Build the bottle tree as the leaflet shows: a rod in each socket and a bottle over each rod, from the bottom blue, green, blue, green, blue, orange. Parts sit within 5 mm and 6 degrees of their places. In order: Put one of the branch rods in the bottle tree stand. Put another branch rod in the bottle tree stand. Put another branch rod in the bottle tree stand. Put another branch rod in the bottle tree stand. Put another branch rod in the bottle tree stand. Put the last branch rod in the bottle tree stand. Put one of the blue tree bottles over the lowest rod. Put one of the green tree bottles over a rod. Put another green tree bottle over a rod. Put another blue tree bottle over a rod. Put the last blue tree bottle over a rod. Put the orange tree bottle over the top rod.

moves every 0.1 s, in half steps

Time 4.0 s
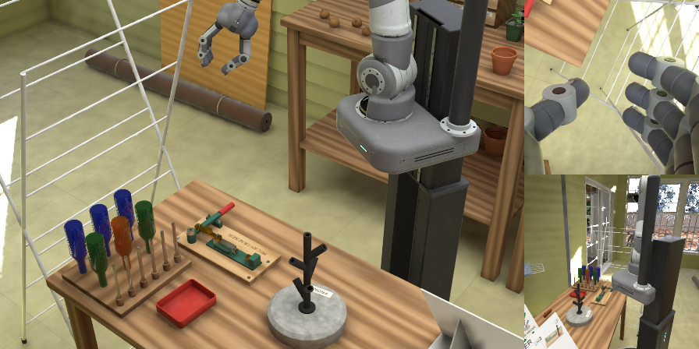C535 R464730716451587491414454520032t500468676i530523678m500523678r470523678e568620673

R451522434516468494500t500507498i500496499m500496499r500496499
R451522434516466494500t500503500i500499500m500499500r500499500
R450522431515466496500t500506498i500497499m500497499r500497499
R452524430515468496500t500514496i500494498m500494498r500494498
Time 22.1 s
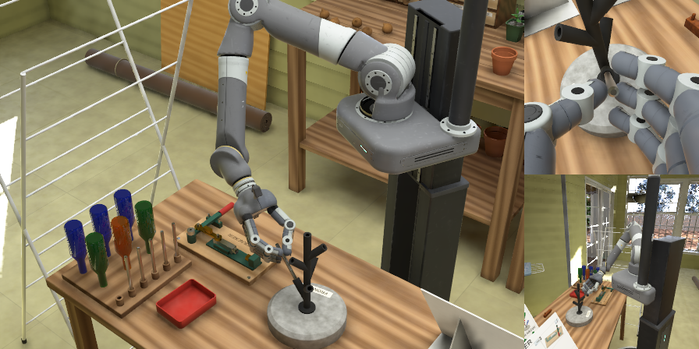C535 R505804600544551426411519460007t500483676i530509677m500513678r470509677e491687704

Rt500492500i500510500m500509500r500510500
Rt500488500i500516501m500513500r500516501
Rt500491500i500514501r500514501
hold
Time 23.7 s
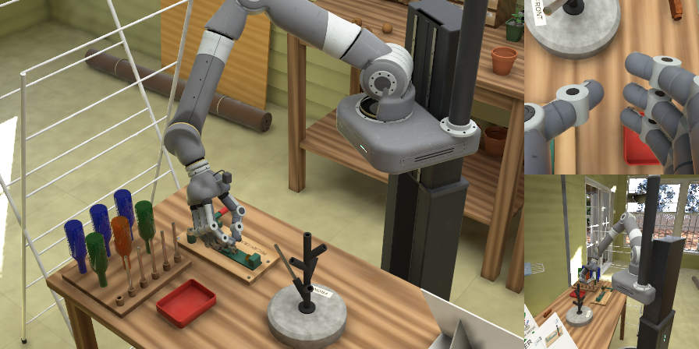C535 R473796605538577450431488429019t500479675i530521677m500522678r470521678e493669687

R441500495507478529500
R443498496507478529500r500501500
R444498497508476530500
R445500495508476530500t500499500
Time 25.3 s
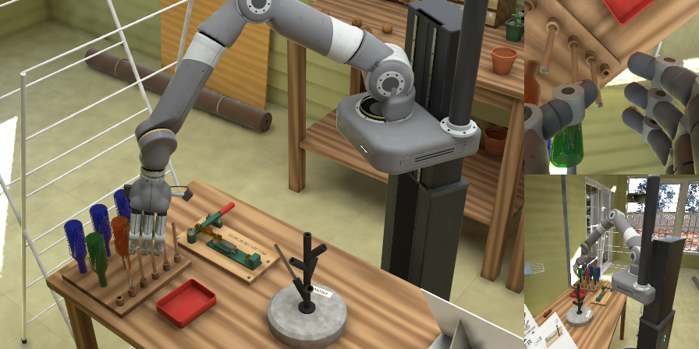C535 R421797604480596478515481403024t500475676i530523678m500522678r470523678e494665663

R450502499507480527500
R460500497505484522500
R468500499504486520500
R469502501503488519500
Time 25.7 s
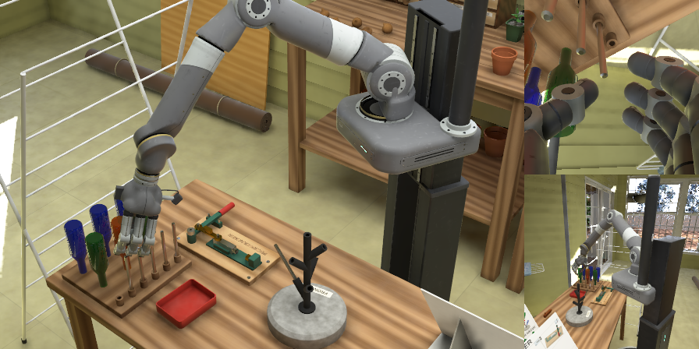C535 R411797603468592479530489405024t500475676i530523678m500522678r470523678e493666659

R478502501502490514500
R490502498
R498500499
hold
hold
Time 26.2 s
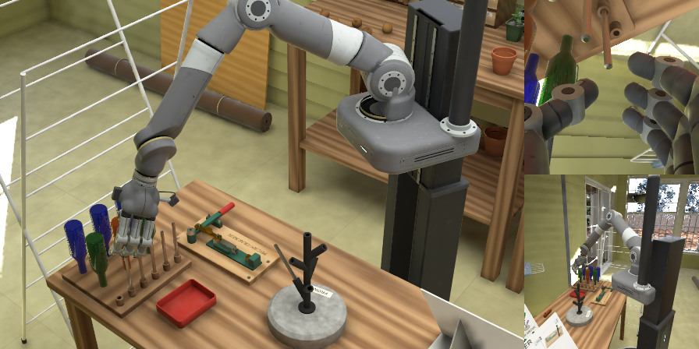C535 R409797603464591478534491406024t500475676i530523678m500522678r470523678e493666657

R501516503
R501540503500502500500
R501560503
R500566500t500501500m500499500r500499500
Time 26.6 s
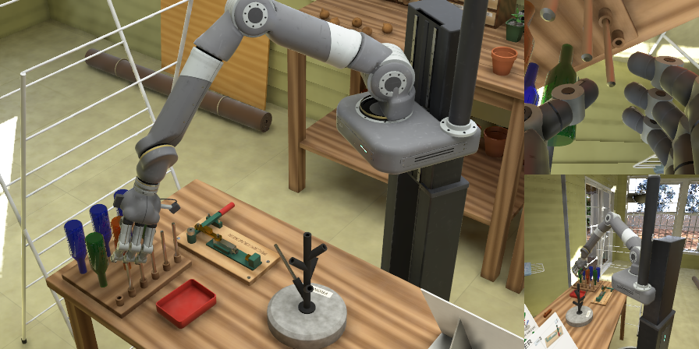C535 R409805604464591479533491406024t500475676i530523678m500522678r470523678e491671655

R500562500t500505500i500496500m500495500r500495500
R501552503502500501500
R502534501t500505500i500496500m500495500r500495500
Rt500505500i500496500m500495500r500495500
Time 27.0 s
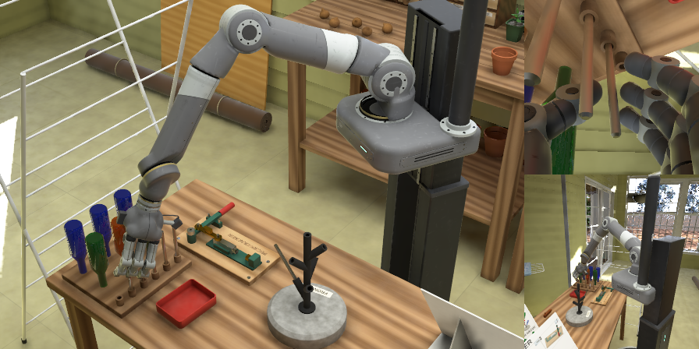C535 R409816604464591479533491406015t500479676i530519678m500518678r470518678e488678652

R500502500t500505500i500496500m500495500r500495500
Rt500505500i500496500m500495500r500495500
R500500500t500505500i500496500m500494500r500495500
Rt500500501i500496500m500499500r500495500
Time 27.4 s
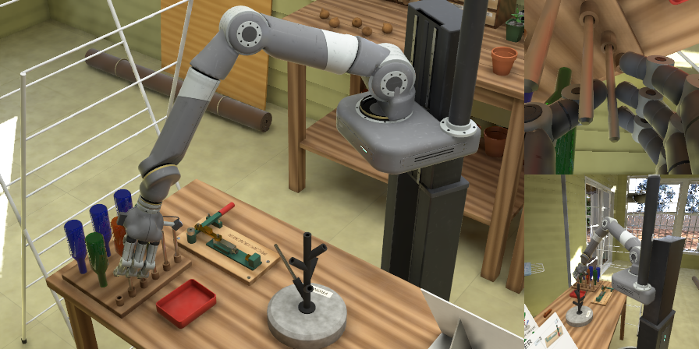C535 R409817604464591479533492406006t500484676i530515678m500514679r470513678e488678651

Rt500499500i500496500r500495500
Ri500496501r500495500
Ri500496500
Ri500495500
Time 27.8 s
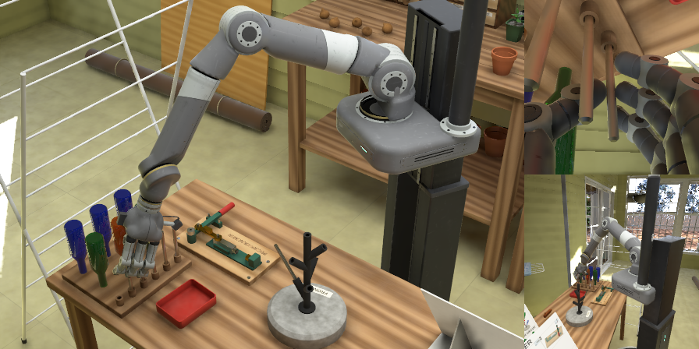C535 R409817604464591479533492406008t500483676i530511678m500514679r470507678e488678652

Rt500504499i500499499m500497499r500499499
Rt500509497i500498499m500494498r500497498
Rt500513495i500497498m500492497r500495497
R500482500t500512495i500496498m500492497r500495498
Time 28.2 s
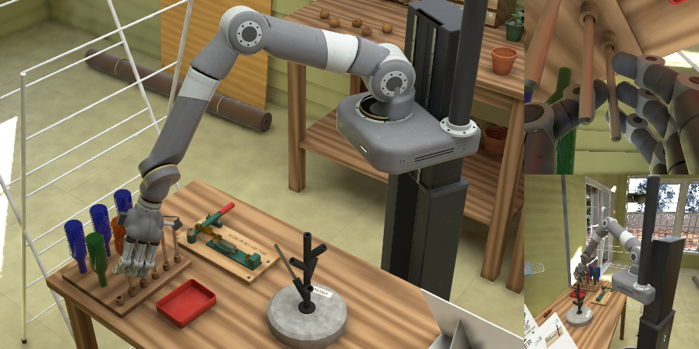C535 R409817604464591479533492406004t500486675i530508677m500514679r470504677e488678652

R500458500m500490496
R508432497503498499500m500489496
R522416490508496497500m500488496r500499500
R535408481512492497500i500499500
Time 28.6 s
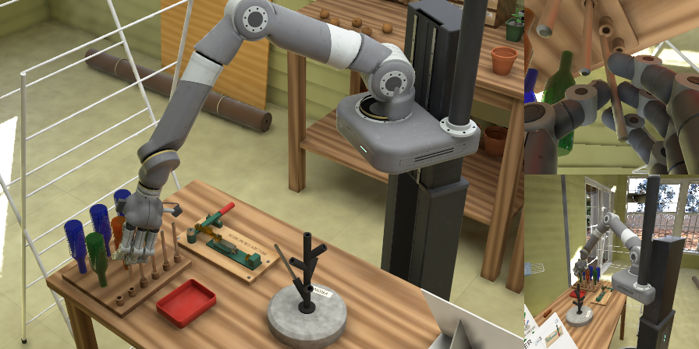C535 R411803603465592481534494406004t500488675i530505676m500515679r470501675e493668653

R547410473515490496500
R560422470518490495500
R574436461520488496500
R586460455521488496500
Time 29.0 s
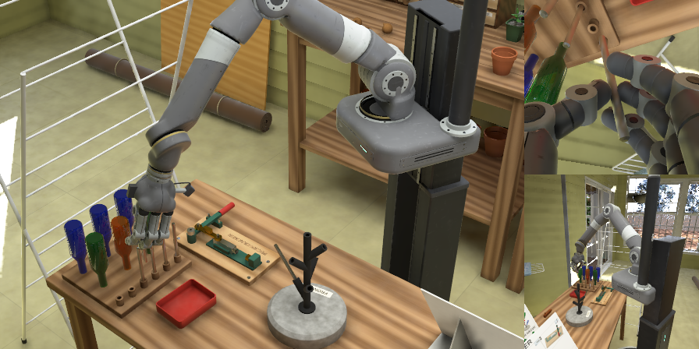C535 R424786596468594490542504409004t500488675i530504676m500515679r470501675e504654647

R594480452520488494500
R598494452520488494500
R597500454520490496500
R598500452518490495500
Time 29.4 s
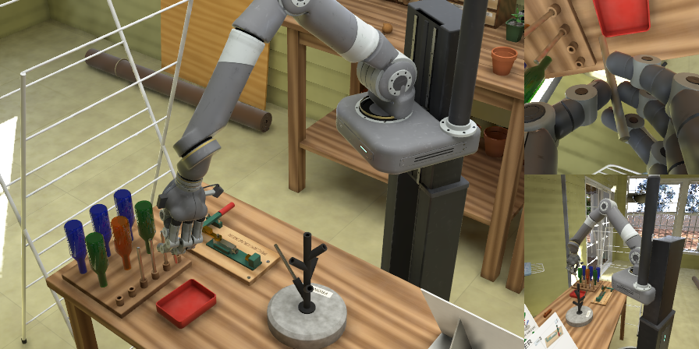C535 R445784586472596501550515415004t500488675i530504676m500515679r470501675e514648636

R598500452518490495500t500508497m500487495r500499500
R597500454518488495500e533494456
R598500452518488495500e532498457
R598500452517490497500e533502456
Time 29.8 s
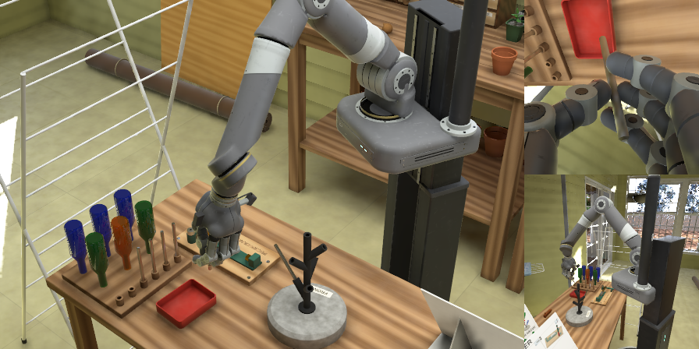C535 R466783576475596511558524422004t500488675i530504676m500515679r470500675e522646626

R597500454519490497500
R597500454520490496500
R596500451518490495500
R596500451517488497500i500499500m500486495
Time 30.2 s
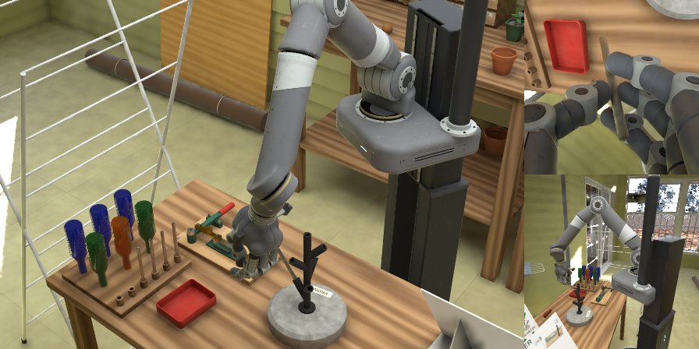C535 R488783565476595522564532431004t500488675i530504676m500515679r470500675e530648615

R596500453517488497500
R597500454518490495500
R597500454518490495500
R595500455517490497500
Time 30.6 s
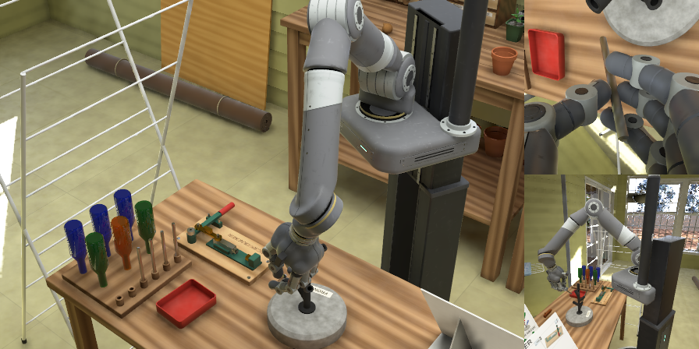C535 R509783555476592532571539441004t500488675i530503676m500514679r470500675e537653605

R594500457517490497500
R571510475512492497500
R535524505507496499500
R510524517503498499500
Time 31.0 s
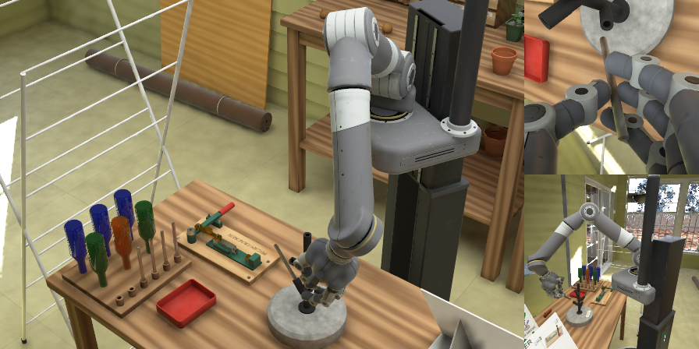C535 R524786550476589539575543449004t500488675i530503676m500514679r470500675e543658596

hold
Rm500485494
hold
R499500502
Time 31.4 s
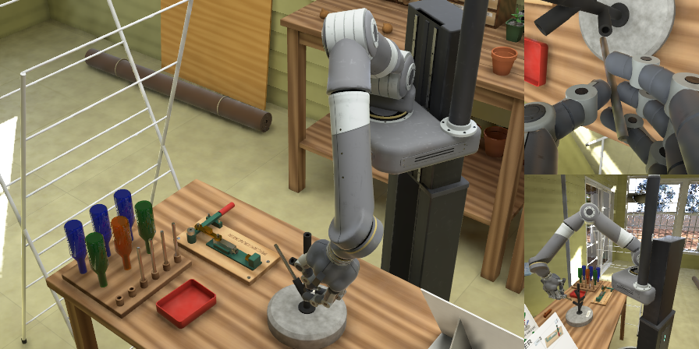C535 R525787551476589539575542450004t500488675i530503676m500514679r470500675e543658596

R500502504
R502506505
R502508505
R502508505
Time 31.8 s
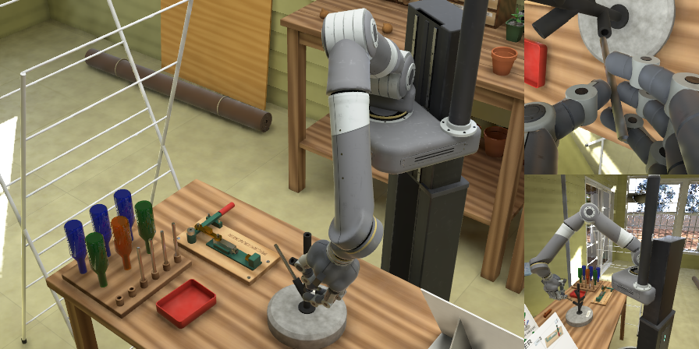C535 R525789552476589539575542450004t500488675i530503676m500514679r470500675e543659596

R502508505
R502510505
R501508507
R500508509
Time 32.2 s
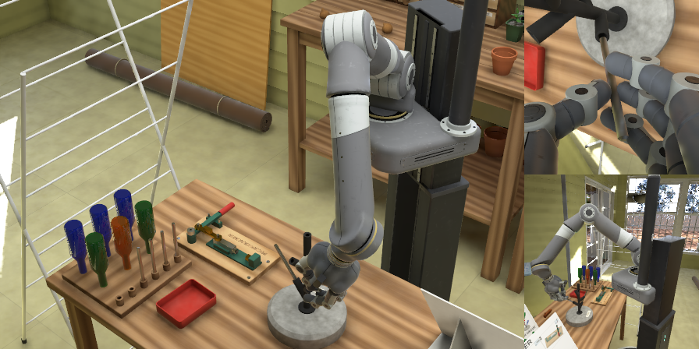C535 R525791553476589539575542450004t500488675i530503676m500514679r470500675e543659596

R500506509
R499506508498502499500
R496504509497502497500
R493502510495502496500
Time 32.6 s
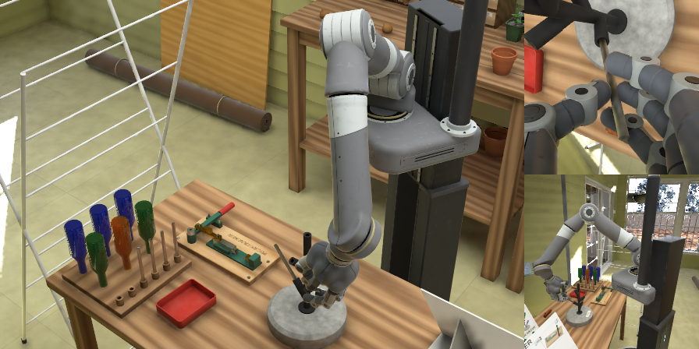C535 R525792555477590538575541449004t500488675i530503676m500514679r470500675e542659597

R493502510495504496500
R496504509495504496500
R496504509495504496500
R495504511
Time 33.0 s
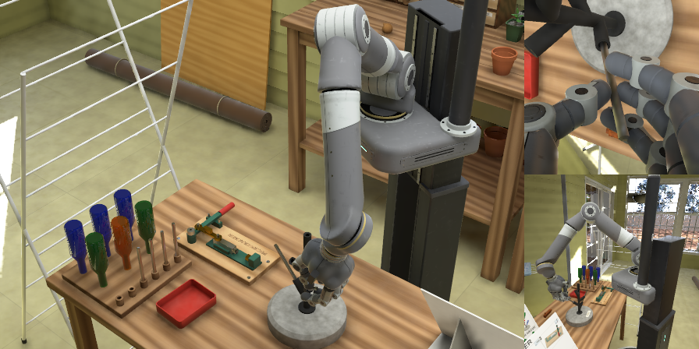C535 R524793557481592536575537445004t500488675i530503676m500514679r470500675e539657599

R498506510
R499506508t500507498m500484493
R499508508
R498508510
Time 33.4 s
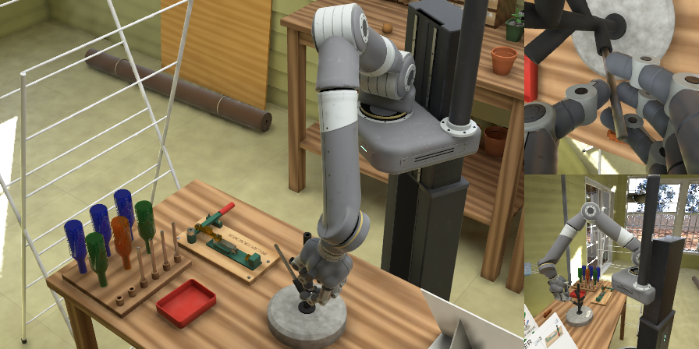C535 R523795559481592535575536445004t500487676i530503676m500514679r470500675e538657600

R500508511
R500506509
R499506506
R499506506
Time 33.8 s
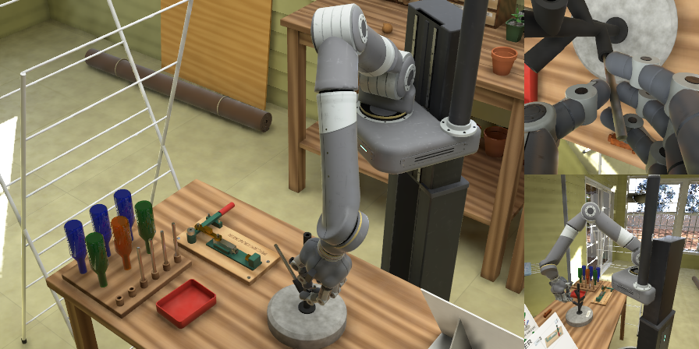C535 R523796561481592535575536445004t500487676i530503676m500514679r470500675e538657600

R499506506
R500500500
hold
R499500502
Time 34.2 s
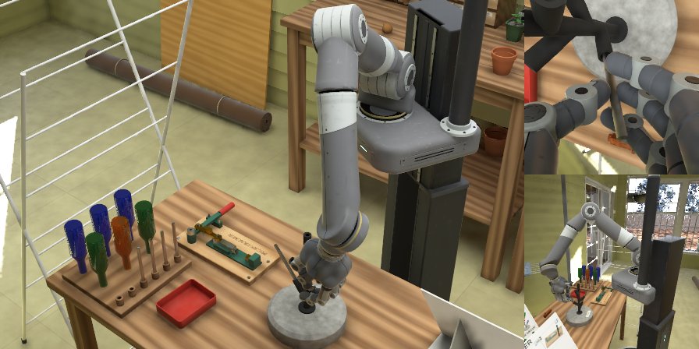C535 R523796561481592535575536445004t500487676i530503676m500514679r470500675e538657600

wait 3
Rt500508497r500499500
R500500500t500504499m500493498
Rt500499500m500501500r500501500
Rt500498500i500502500m500502500r500502500
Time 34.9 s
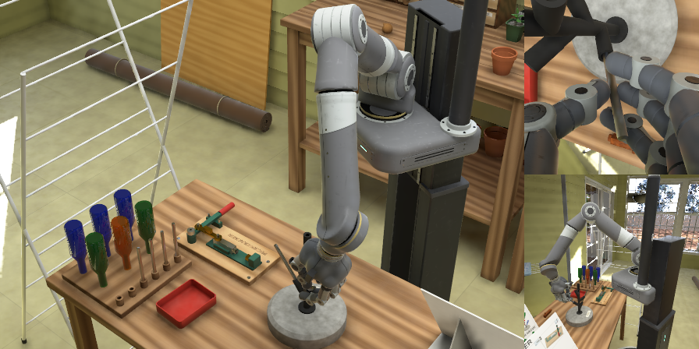C535 R523796561481592535575536445006t500486676i530503676m500516679r470499675e538657600

Rt500497500i500504500m500502499r500504500
R500498500t500496500i500505500m500503499r500505500
Rt500491500i500512501m500507499r500515501
Rt500486500i500519502m500513500r500520502
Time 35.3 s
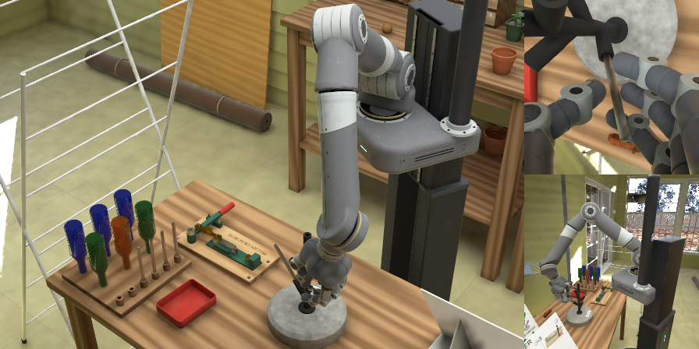C535 R523796561481592535575536445017t500481676i530511676m500520678r470509676e538657600

Rt500489500i500517502m500509500r500520502
Rm500504500
R500492491i500505501r500507501
R501478478
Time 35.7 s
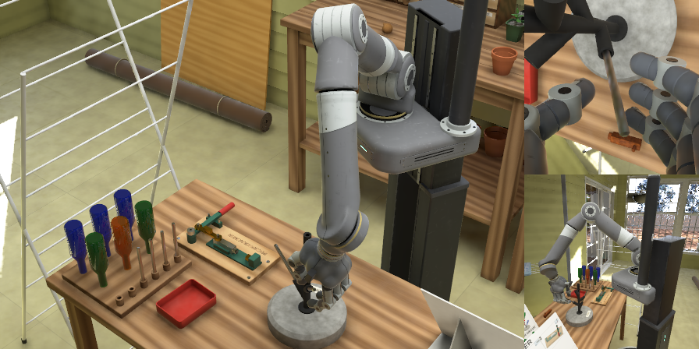C535 R523795559481592535575536445032t500472676i530525678m500527678r470525678e538657600

R505464465
R504454456t500501500i500499500m500498500r500500501
R499444462497502501500t500502499m500498499r500499500
R490436478495504502500t500507498i500497499m500496499r500497499
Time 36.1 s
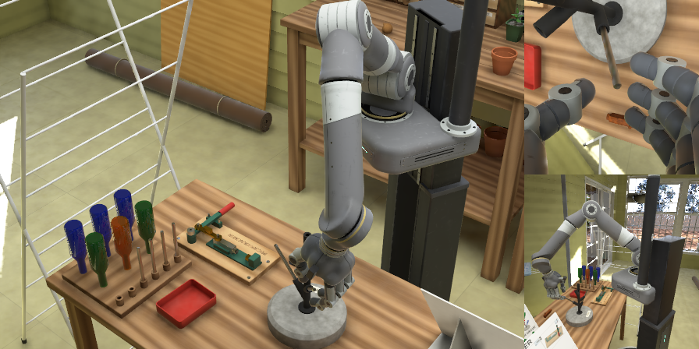C535 R523784551481592534574536444030t500472676i530525678m500525678r470525678e540655600

R486440496493504501500t500503499i500499499m500498499r500498499
R487452505493504501500t500506498i500497499m500497499r500497499
R489472504497504503500t500498501i500501501m500501501r500501501
R495490502499502502500t500503500i500499500m500499500r500499500
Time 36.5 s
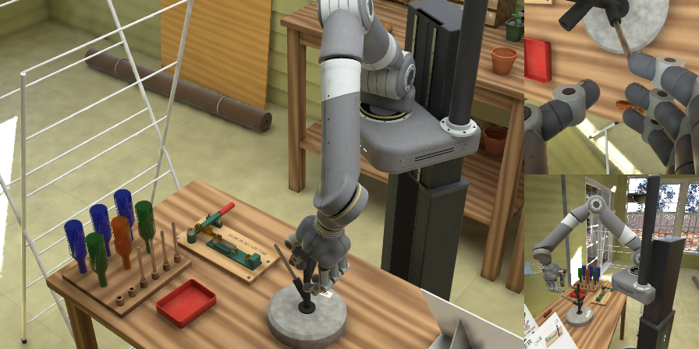C535 R521775551481593531572535440025t500476675i530524678m500524678r470524678e542649606

Rt500507498i500497499m500496499r500497499
Rt500499501i500500501m500499500r500499500
Ri500500501
B496500500
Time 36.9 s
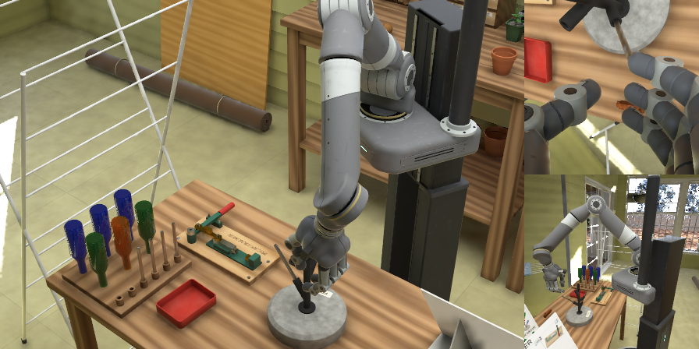C535 R521775551481593531572535440023t500477675i530523678m500522678r470523678e542649606

B489500500
R504498502 B484500501
B489500501
hold
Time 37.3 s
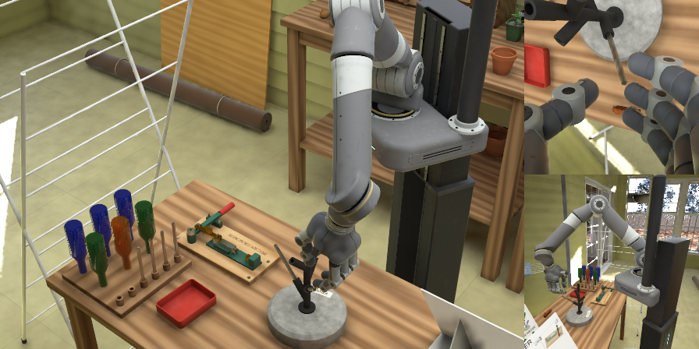C535 R527775553480593531572535440024t500475676i530523678m500523678r470523678e546648608

hold
hold
hold
hold
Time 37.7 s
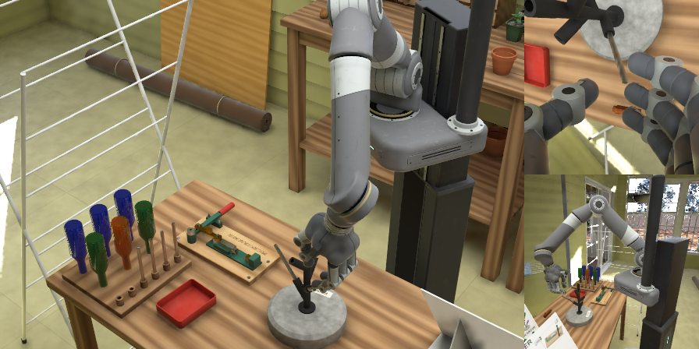C535 R526775553481593531572535440024t500475676i530523678m500523678r470523678e546649608

hold
hold
hold
R476504514496502500500
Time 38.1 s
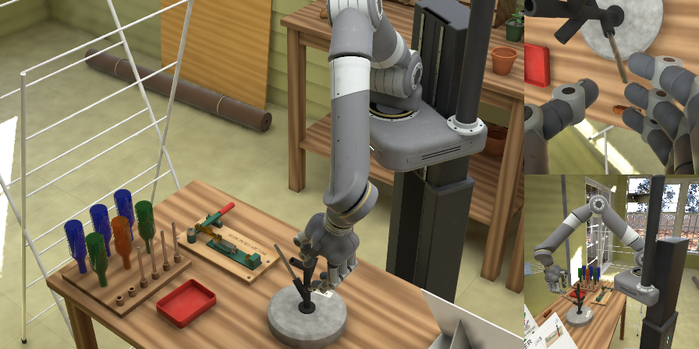C535 R525775553481593530572534440024t500475676i530523678m500523678r470523678e546649608

R448510527490506502500
R431512537488508503500
R425512541488510503500
R419516545485510504500
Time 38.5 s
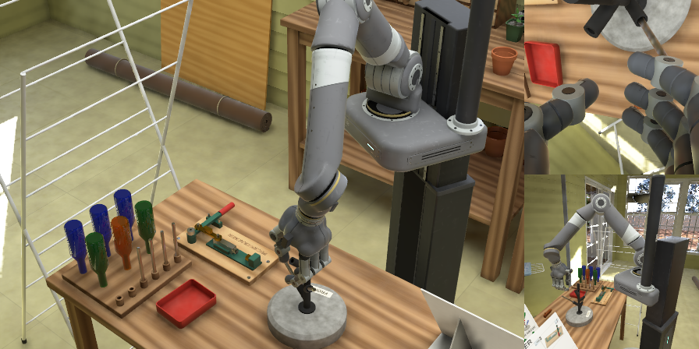C535 R510778561480595523567531432024t500475676i530523678m500523678r470523678e541646615

R411518548484510506500
R407516551484510506500
R409516551483510503500
R409518551483510503500
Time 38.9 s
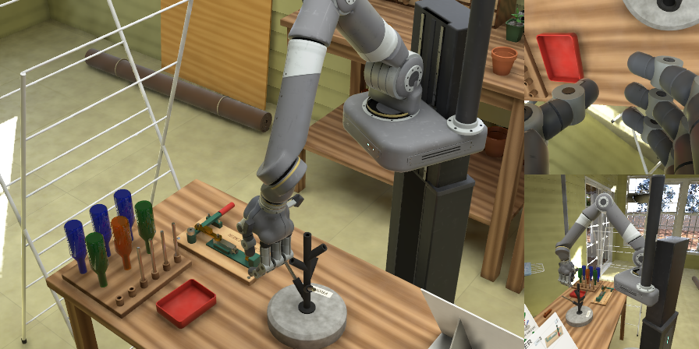C535 R490782572478597513560524424024t500475676i530523678m500523678r470523678e535644623

R407518551482510505500
R409518551484510506500
R410516550484512506500
R408516549482512505500
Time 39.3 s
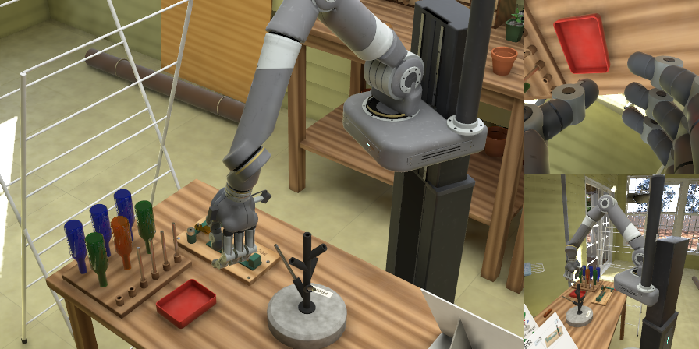C535 R469786583475597504553516417024t500475676i530523678m500523678r470523678e527644631

R408518549482510505500
R410518550484510506500
R410518550484510506500
R410518550482510505500
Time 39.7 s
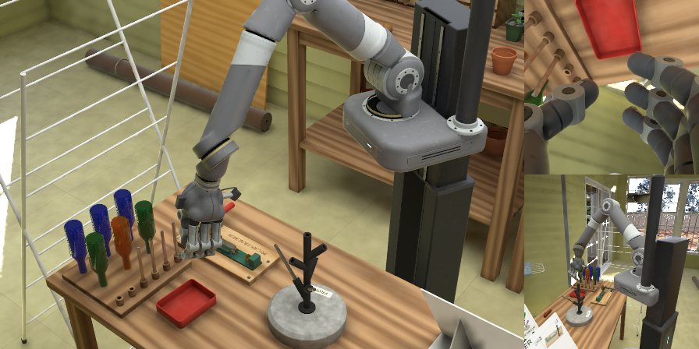C535 R449790594472596494545508411024t500475676i530523678m500523678r470523678e517648640

R407518551482510505500
R407520551483510503500
R411518548484510506500
R419516545484510506500
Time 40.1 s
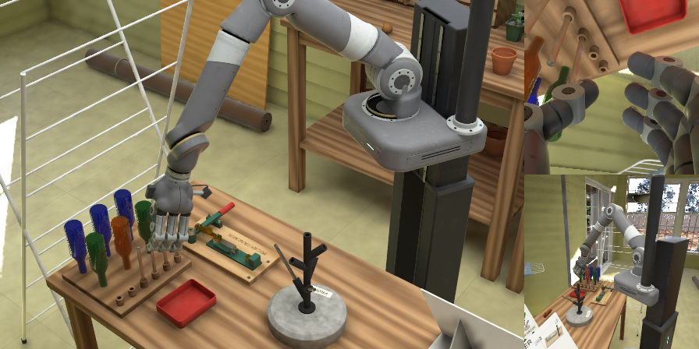C535 R429794605468593485538498407024t500475676i530523678m500523678r470523678e506656652

R428514538487508505500
R437512533488508503500
R448510527489506504500
R470506517
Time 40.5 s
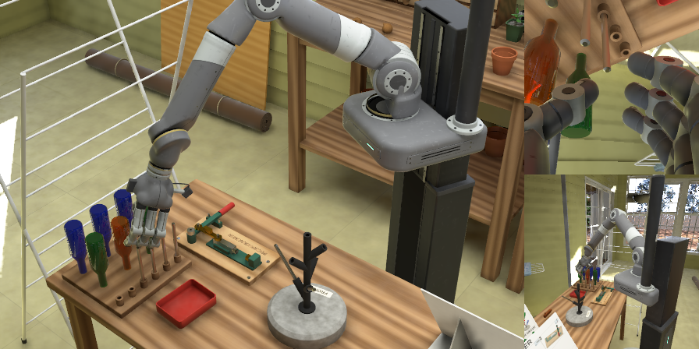C535 R416797612464591479533492406024t500475676i530523678m500523678r470523678e499663663

hold
hold
hold
R500526500
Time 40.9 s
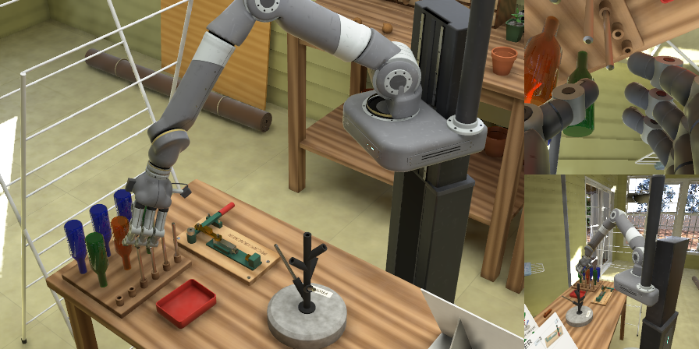C535 R416797612464591479533492406024t500475676i530523678m500523678r470523678e499664663

R501552498498500499500
R502566496
R500564500500502500500t500504500i500495500m500496500r500496500
R500558500t500505500i500494500
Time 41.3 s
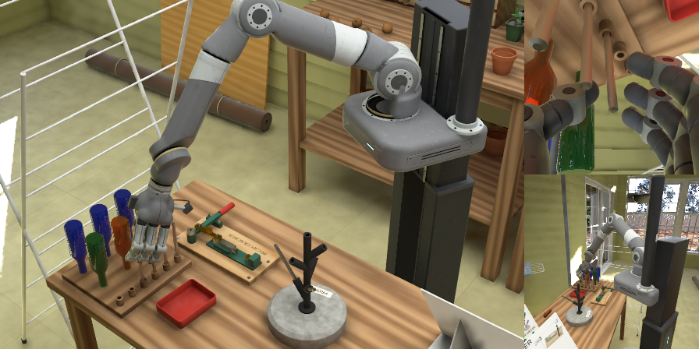C535 R416812611465591479533491406022t500477676i530521678m500521678r470521678e494672660

R501546498t500505500m500496500r500495500
R500526500t500505500i500494500m500496500r500495500
Rt500505500i500494500m500496500r500496500
R502498501t500505500i500494500m500496500r500495500
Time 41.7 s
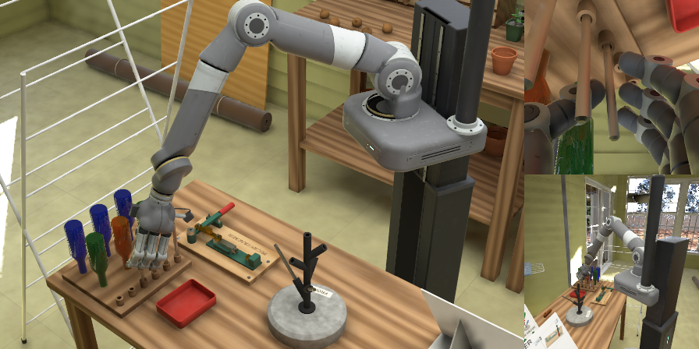C535 R416816611464591479532491406011t500482676i530514678m500517678r470516678e493676658

Rt500505500i500494500m500495500r500495500
Rt500505500i500494500m500496500r500495500
Rt500501500m500500501r500495500
Rm500501500r500495500
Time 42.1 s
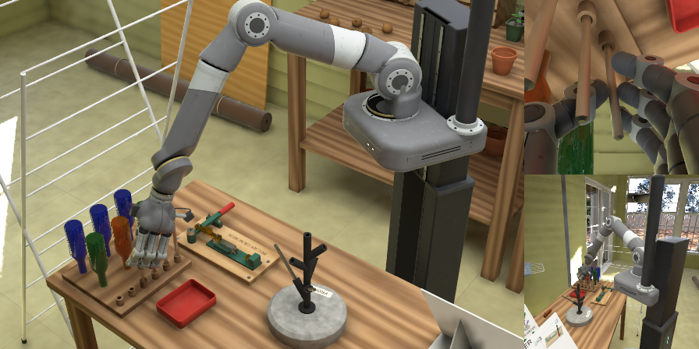C535 R416816611464591479532491406007t500485676i530508679m500515679r470510678e493676657

Rt500502499m500498499r500501500
Rt500506497i500497498m500495498r500499499
Rt500511496i500495498m500493498r500497498
Rt500513495i500494497m500491497r500495498
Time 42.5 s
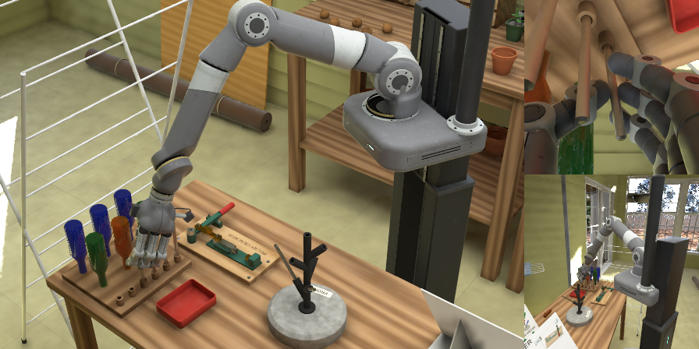C535 R416816611464591479532491406005t500488675i530504677m500516679r470508677e493676657

hold
R500496500t500510496m500489496
R500474500
R501452498499498502500i500499500m500488496
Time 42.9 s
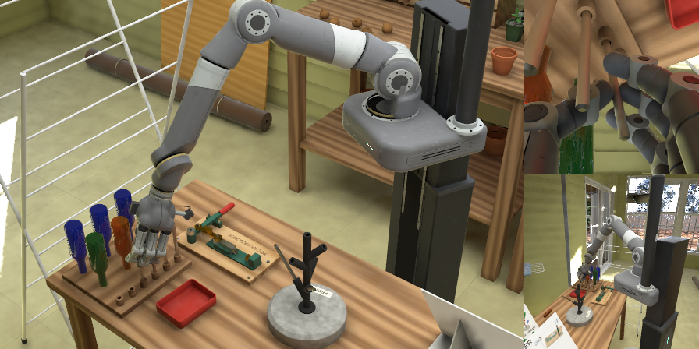C535 R416813611464591479533491406004t500489675i530501675m500516679r470505676e493674658

R511442490500488504500r500499500
R524446480500480509500
R531456474499474513500
R535466470498468514500
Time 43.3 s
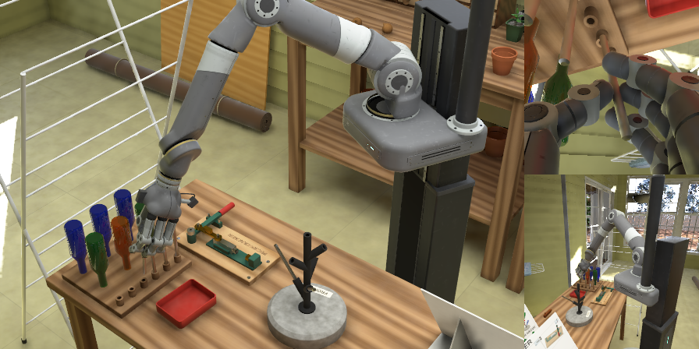C535 R421802606461588472548494413004t500490675i530500675m500517679r470505676e498665660

R535472470498466514500i500499500m500487495
R536472468498466514500
R537470466500468515500
R537470466500468515500
